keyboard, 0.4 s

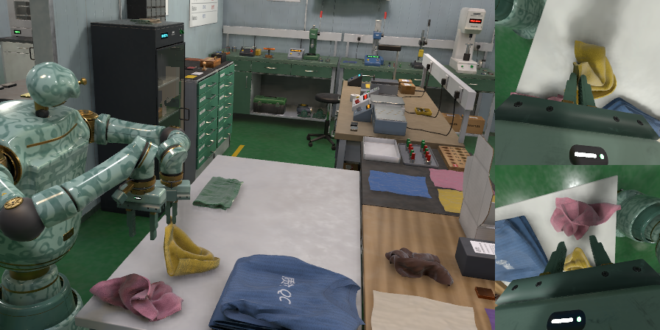R -236 586 1094, 0 100 1, -98 0 19, 45. L -200 666 1337, -1 100 -1, 99 1 15, 6. Base. Camera 1599, 2 34 94, 100 -5 0

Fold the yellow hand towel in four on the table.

L> d11 r45 w34 e6
